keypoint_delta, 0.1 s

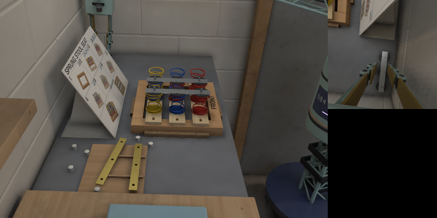R -279 606 1456, -4 100 -1, -100 -4 5, 43. Base. Camera 1575, 1 55 84, 100 -2 0

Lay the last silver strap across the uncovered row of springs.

R490531510497501504497499500 B500500500
